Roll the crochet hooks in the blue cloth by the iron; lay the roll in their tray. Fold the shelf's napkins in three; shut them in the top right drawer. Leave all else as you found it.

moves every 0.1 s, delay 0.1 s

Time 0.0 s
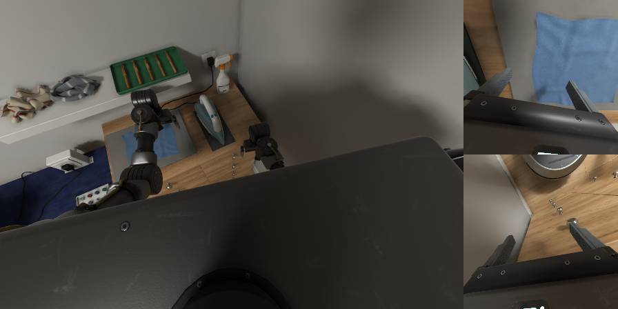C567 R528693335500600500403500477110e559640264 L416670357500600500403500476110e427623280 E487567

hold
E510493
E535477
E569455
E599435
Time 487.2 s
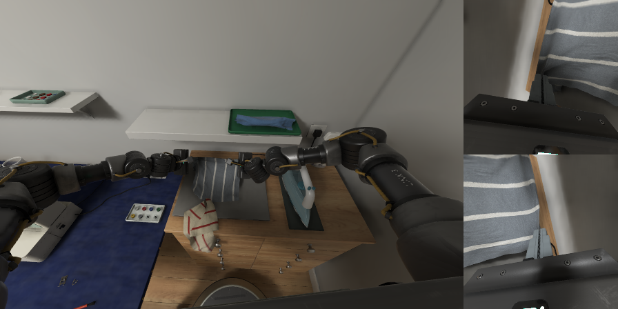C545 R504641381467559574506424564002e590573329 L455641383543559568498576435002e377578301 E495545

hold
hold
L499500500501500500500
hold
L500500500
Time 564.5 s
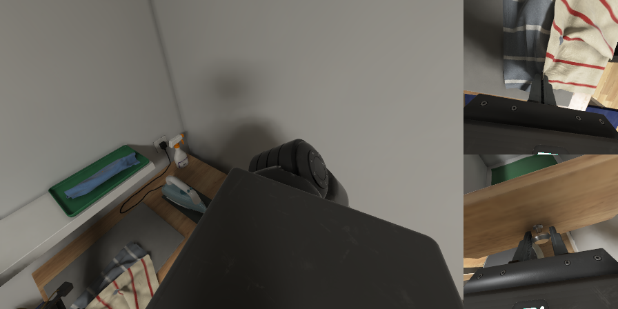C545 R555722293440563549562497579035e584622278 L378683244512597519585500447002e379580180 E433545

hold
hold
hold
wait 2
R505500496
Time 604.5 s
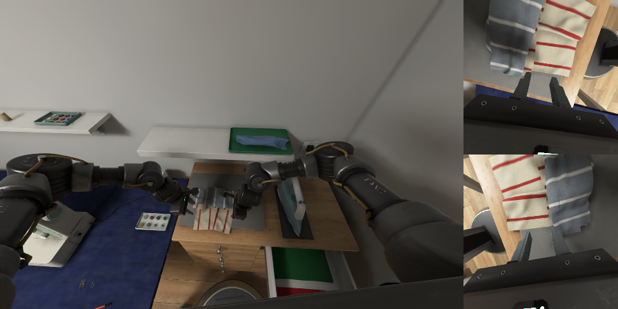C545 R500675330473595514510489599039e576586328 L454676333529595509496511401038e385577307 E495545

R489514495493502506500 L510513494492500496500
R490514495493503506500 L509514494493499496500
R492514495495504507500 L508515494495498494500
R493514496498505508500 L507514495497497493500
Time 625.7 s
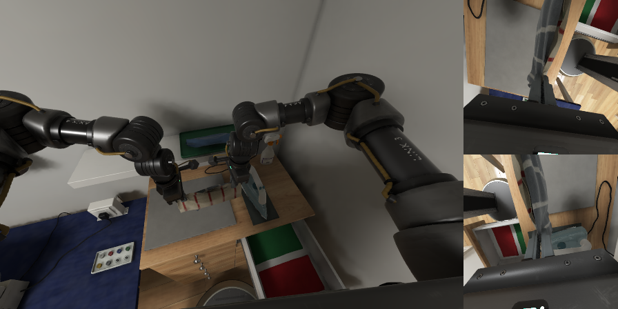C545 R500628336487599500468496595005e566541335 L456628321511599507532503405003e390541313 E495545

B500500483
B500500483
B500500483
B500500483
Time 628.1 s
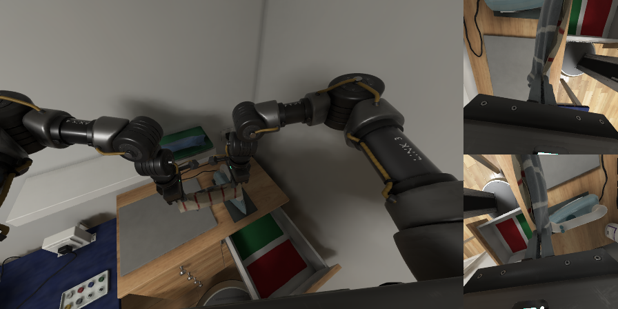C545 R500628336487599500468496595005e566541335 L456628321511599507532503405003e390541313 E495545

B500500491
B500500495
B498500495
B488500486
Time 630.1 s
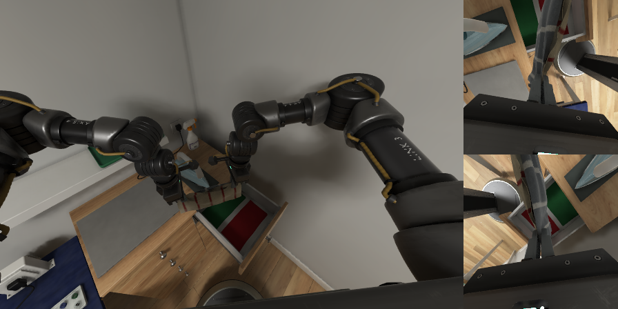C545 R500628337487599500467496594005e567541335 L456628322511599507532503405003e391541314 E495545

hold
hold
hold
hold
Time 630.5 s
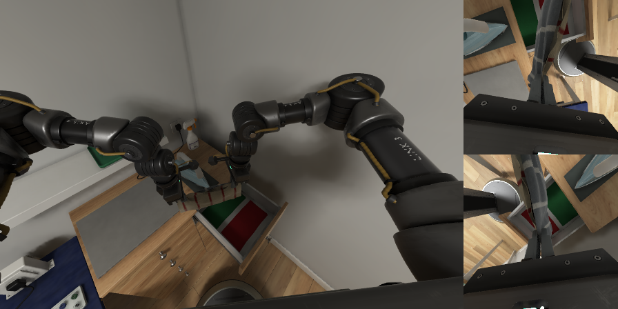C545 R500628336487599500468496595005e567541335 L456628321511599507532503405003e391541313 E495545

hold
hold
hold
R500503500e500503500 L500503500e500503500
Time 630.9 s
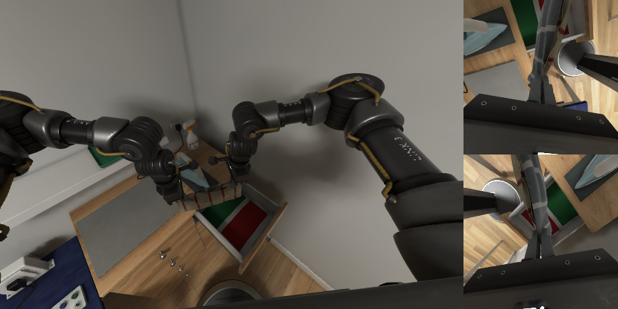C545 R500628336487599500468496594005e567541335 L456628321511599507532503405003e391541313 E495545

R500510500e500511500 L500510500e500511500
R500519499e500519500 L500519499e500519500
R500525500e500524500 L500525500e500524500
R500526501e500525500 L500526500e500525500
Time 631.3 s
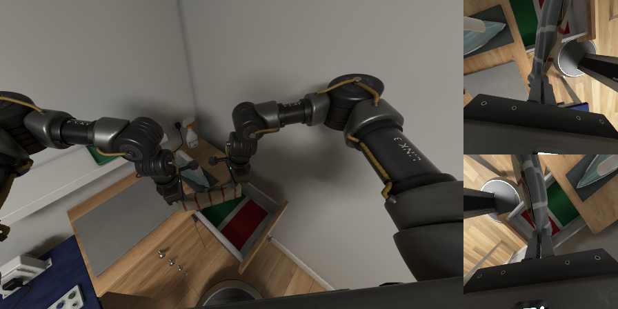C545 R500629336487599500468496594005e567540335 L456629321511599507532503405003e391540314 E495545

R500524500e500524500 L500524500e500524500
R500518499e500519500 L500518500e500519499
R500510499e501511500 L500510499
L500502499
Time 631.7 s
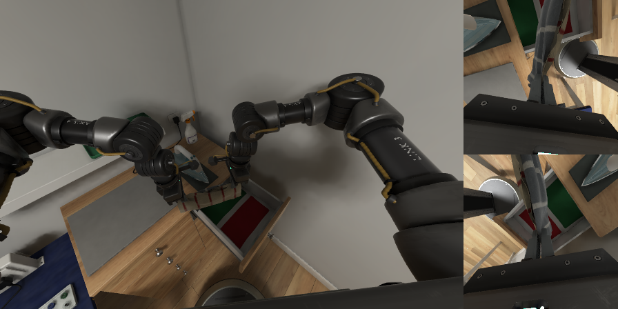C545 R500628336487599499467496594005e567540335 L456628321511599507532503405003e391540313 E495545

hold
hold
hold
hold
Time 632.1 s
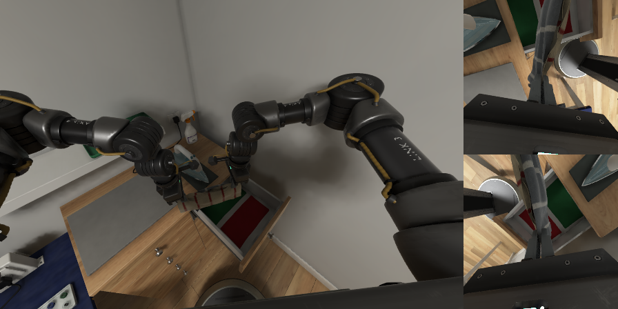C545 R500628336487599500468496594005e566541335 L456628321511599507532503405003e391541314 E495545

hold
hold
hold
hold
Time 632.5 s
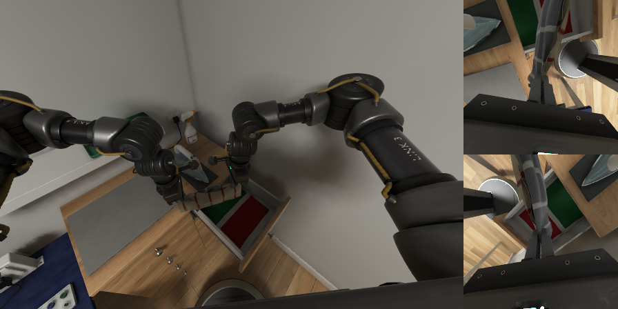C545 R500628336487599500467496594005e566541335 L456628321511599507532503405003e391541314 E495545

hold
R504501506500499500500 L504501504500499500500
R507503512500498500500 L508503509e510496504
R511505517500498500500 L513505513500498501500e519492508
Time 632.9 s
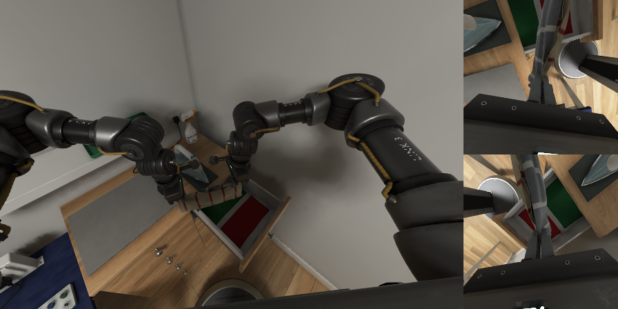C545 R502629339488599499466496594005e568541335 L458629323511599507533503406003e393541315 E495545

R514507521500498500500 L516507516500497501500e522496509
R515509523500497500500 L517509517500496501500
R514511522501496499500 L517511516500496501500
R512511522501496499500 L515511516500496501500
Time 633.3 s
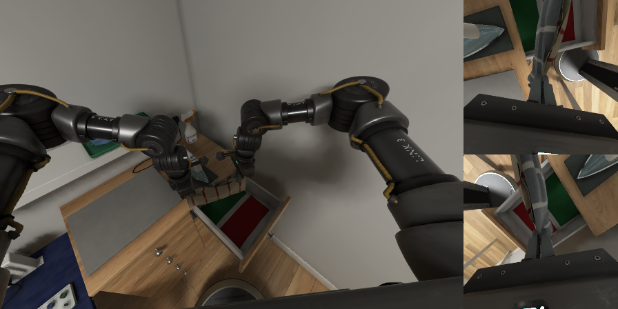C545 R507632348488599499462496592005e571543335 L464632330509599507538503408003e402541318 E495545

R512512521501497499500 L515512516500497500500
R512513521500497500500 L515512515500497500500
R512513520500497500500 L514513515500497501500
R511514519501497500500 L514514515500496501500
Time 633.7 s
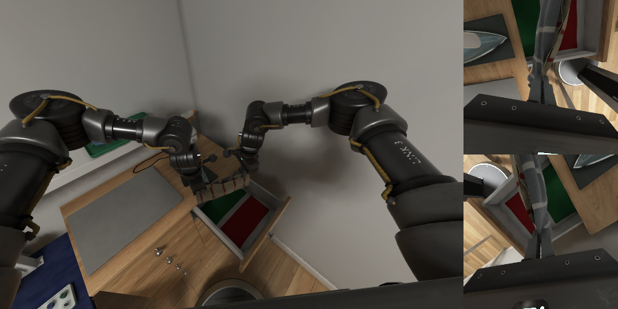C545 R512637355489599498458497591005e572545335 L470637336508599507542503409003e408544321 E495545

R510515517501496500500 L513515514500496501500
R509516517501497500500 L512516513500497501500
R509516517501498500500 L512516513500498501500
R509518517501498500500 L512519514501498501500
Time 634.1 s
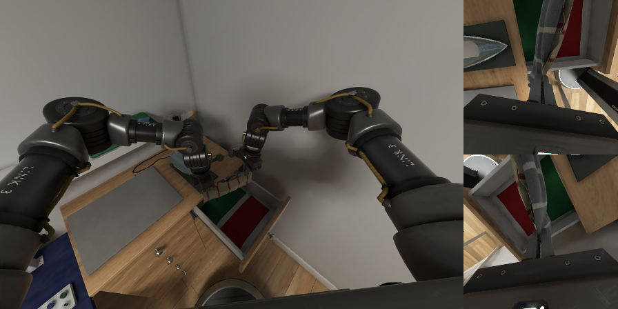C545 R516644364489599499453496588005e571550335 L476645342506600506547503412003e419550323 E495545

R510520517501498500500 L513520514501498501500
R509523517501498500500 L512522513500497501500
R508523515501498500500 L511522512500497501500
R507524513501498500500 L508524510500498501500
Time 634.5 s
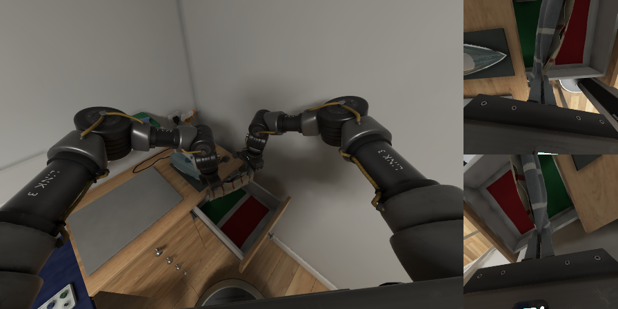C545 R519652370489599499451495587005e570554335 L480652347504600507550504413003e425555324 E495545

R505524509501498500500 L507524508501498501500
R502525505501498501500 L504525505
R501524503 L502525502501499501500
R500525501 L501525501
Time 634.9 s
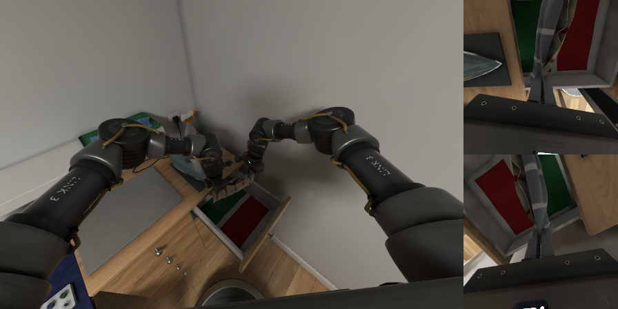C545 R521663374488599500448494585005e567562335 L482663350502600507552505415003e432563324 E495545

R500525501 L501525501500500501500
R500526500501500500500 L500526501500500502500
R500525501 L500525501
R500521500501500501500 L500521500
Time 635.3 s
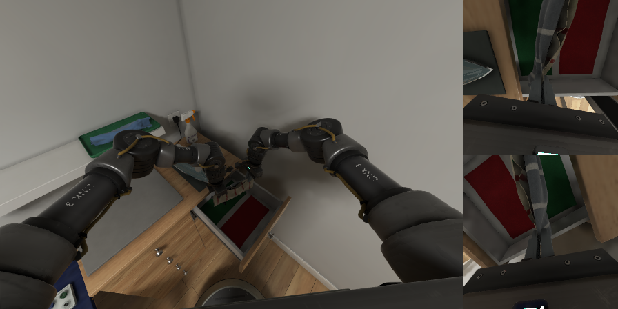C545 R521675374488599500448494585005e563571333 L483675351500600507552506415003e437572322 E495545

R500516500 L499515500
R500508500 L500508500501500500500
hold
L500500499
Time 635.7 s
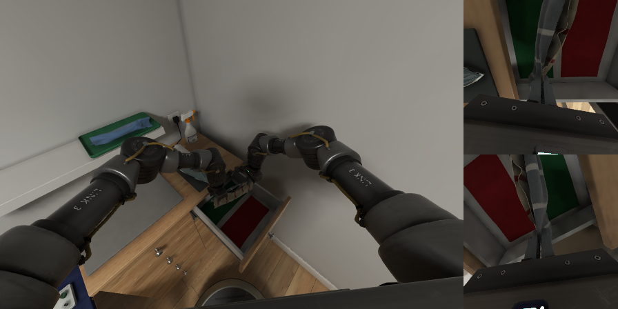C545 R521679374487599501448493585005e562575333 L483679351500600508552507415003e438575321 E495545

hold
hold
hold
R500503501 L500503501
R499507501501500500500 L499507501
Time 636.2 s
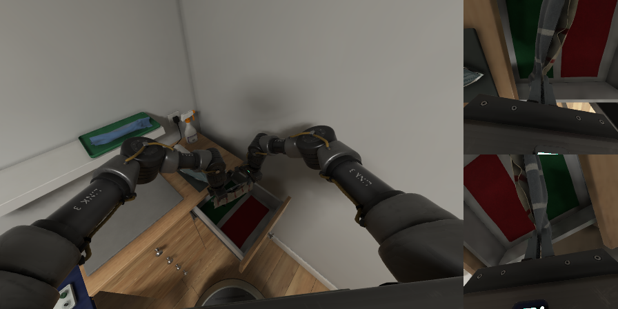C545 R521679374487599501448493585005e562575333 L483679351500600508552507415003e438575321 E495545

R498511502 L499511501501500501500
R498513502 L498512502
R498514501501500501500 L499513502
R499513501 L498513502501500500500
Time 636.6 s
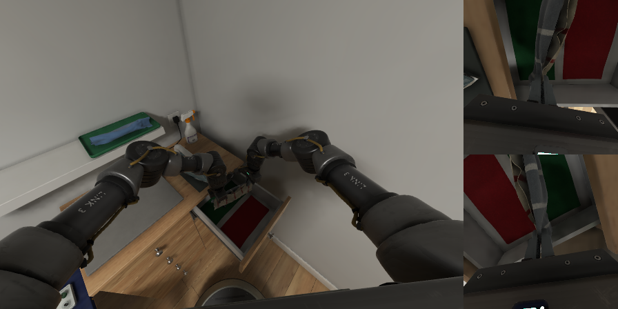C545 R521684375487599501448492585005e559578332 L482684352499600509552508415003e440578320 E495545

R499513501501500501500 L499513500501500501500
R499513500 L500512500501500501500
R500512500502500500500 L500512500501500501500
R501511500502500501500 L500512500502500501500
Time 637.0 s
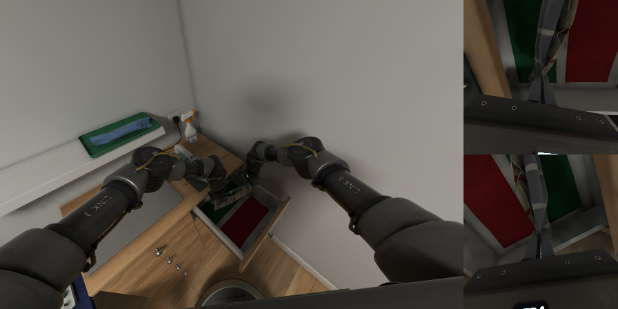C545 R520689375486599503448490585005e557583330 L482690352498600510552509415003e442582319 E495545

R502511499503500501500 L501511499503500501500
R503511497503500502500 L503511497504500502500
R504510494504500503500 L504510495504500502500
R505509493504500503500 L506509493504500502500
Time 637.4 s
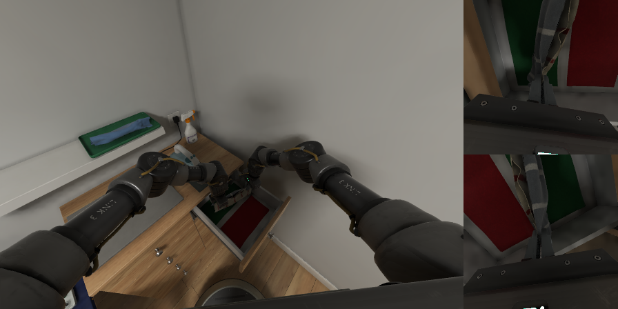C545 R521694374484599507448486584005e559586329 L483694351496599514552514416003e444586317 E495545

R506509492504500502500 L506509491504500502500
R506509492504500502500 L506509491504500502500
R505508492504500503500 L505508492504500503500
R505508492503501503500 L505508493503500503500e507511493
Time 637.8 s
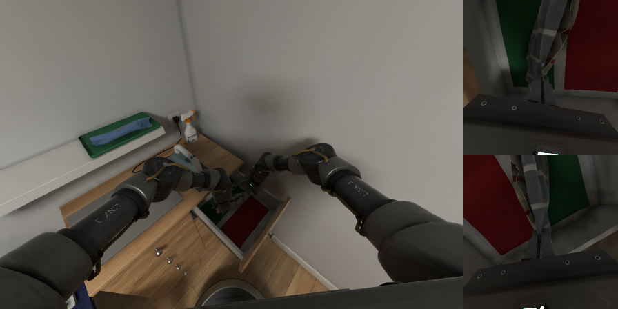C545 R524698371480597513449478583005e569588328 L485699347493598520551521417003e448590315 E495545

R506508492503500502500 L506507492503500502500e504513493
R505507493504500502500 L505507493504500502500e503511494
R504505494503500502500 L504506493e504507496
R503503494502500502500 L503504495502500502500e505505496
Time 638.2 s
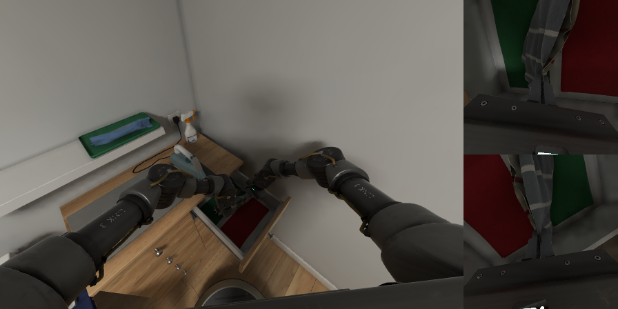C545 R526701368478596517450473582005e575590327 L487702344490596524550526418003e450594313 E495545

R502501497 L502501497
hold
L500500500
hold
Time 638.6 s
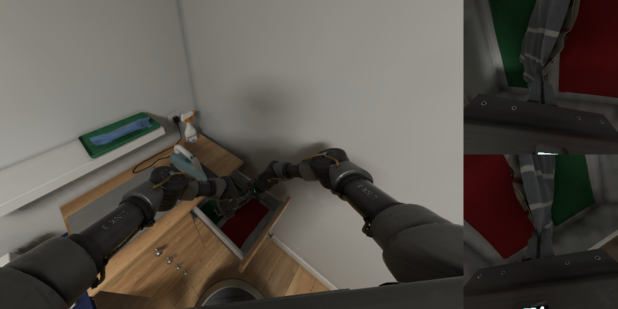C545 R526702367477596518450472582005e576591326 L488702344489596525550527418003e451595312 E495545

hold
R500500500
hold
R501501498501500500500 L501501498501500500500
R503503497 L502503497e499506497
R504505495502500501500 L503504494502500501500e500509495
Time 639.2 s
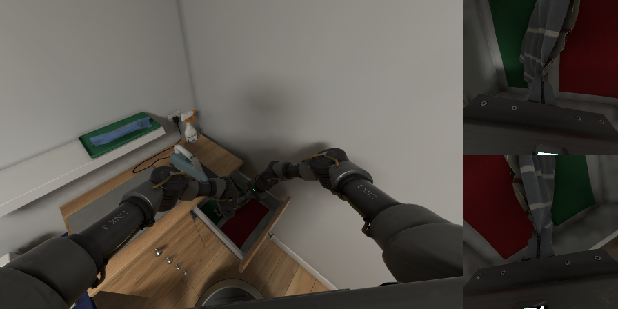C545 R527702367477595519450472582005e577591326 L488703343489596526550528418003e451596312 E495545

R505505494 L504505493e501509495
R506505494502500501500 L505506493502500501500e504508495
R506506494502500502500 L505506493502500501500
R505507493502500502500 L505507493502500501500
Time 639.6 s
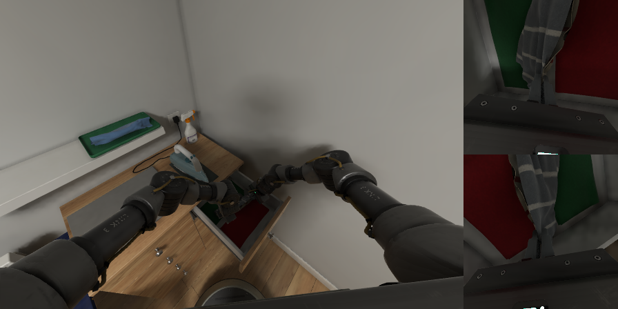C545 R529704364475595521450469581005e581592325 L490704341488595528550530419003e452599310 E495545

R506507493 L504507493502500501500
R505506493501500501500 L504507493
R504506494 L505507493501501501500e504509493
R505507494501500500500 L505507493e504510492
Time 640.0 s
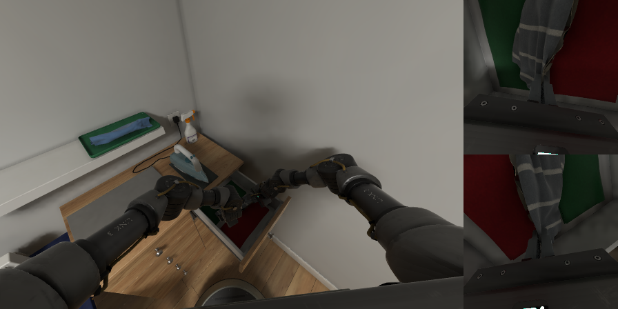C545 R531707362474594522451467580005e583594323 L491707338487594530550532419003e454601308 E495545

R505507494 L505506494501500501500e503509492
R504506495501500500500 L504505495
R503504496 L503504496
R502502498501500501500
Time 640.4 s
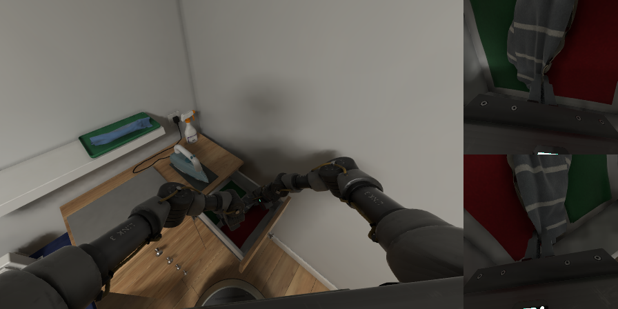C545 R533710360474594523451466580005e584596322 L494710336486594531549534420003e455605305 E495545

L500501500
hold
hold
hold
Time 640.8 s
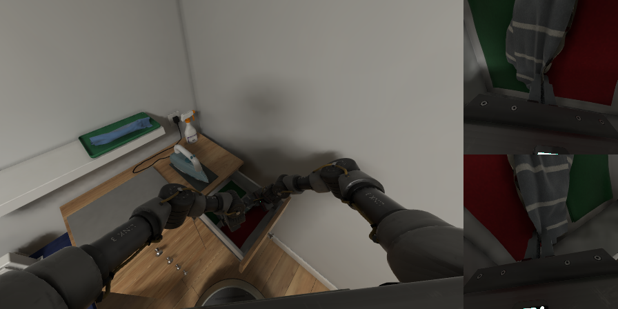C545 R533711359473593524451465580005e585597321 L494711335486594531549534420003e456606304 E495545

R500500500500501500508 L500500499500500500510
R500500500500501499510 L500500499500500500506
R500500499499500499504
L500499500499500499500
R500499500 L500499500499500499506
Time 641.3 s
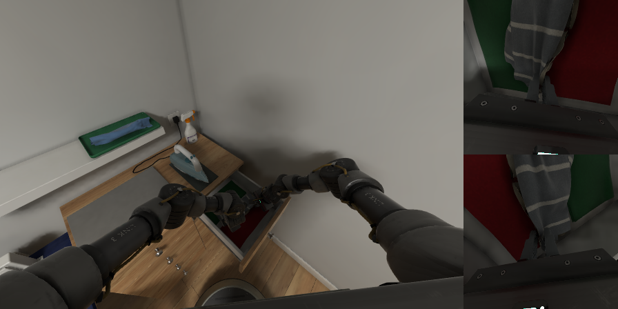C545 R533711359474594523451466580008e585596322 L494711335486594531549534420008e456606305 E495545

R500498500499500499512 L500499500499500499512
R501497498497500498500 L501498498497500499500
R502496496495500497513 L502496496495500497505
R503494495494500497500 L503494494494500496500
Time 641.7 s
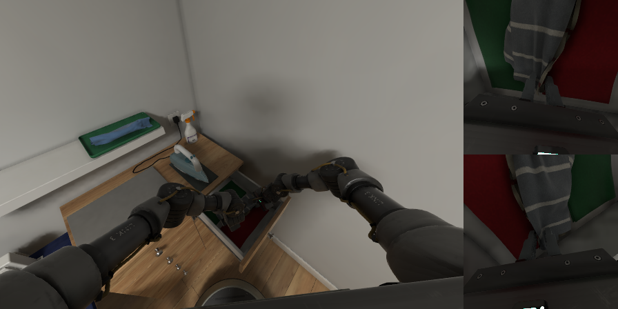C545 R533710359475594521450469581020e584596322 L494710335487595529549531419020e455605305 E495545

R504492494494500496500 L503492493494500496500
R505491493493500496500 L503491493493500496500
R505491493492500496500 L504491493492500496500
R504491493492500495500 L504491493492500495500
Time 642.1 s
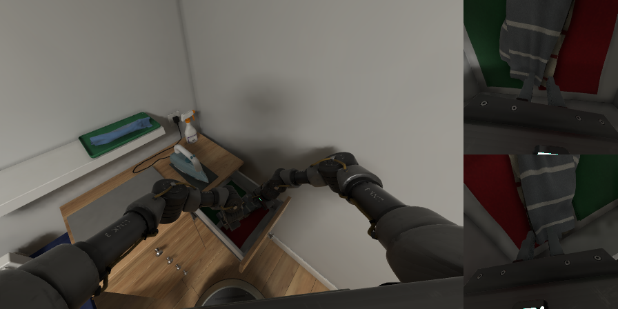C545 R535707356481597512449480584025e582591325 L496707332493598518551519416025e451603308 E495545

R504490494493500495503 L503490493493500496503
R504488495495500497500 L502488494495500497500
R504487495497500498500 L502487494497500498500
R504486496497500498500 L501486495497500498500
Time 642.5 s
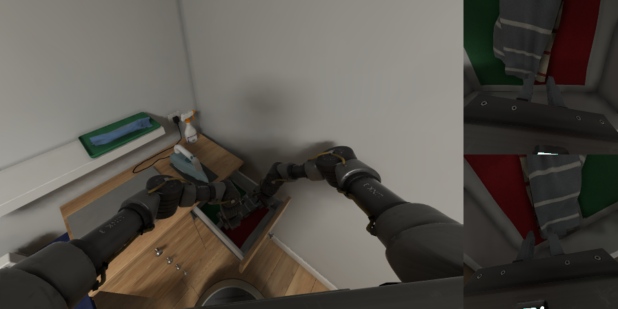C545 R537702353486599503448490585028e582587327 L497702329499600510552509415028e447600310 E495545

R503485497497500498500 L502485496
R501485499 L500486498498500499500
R500485500 L500486499
R500486501 L499486501
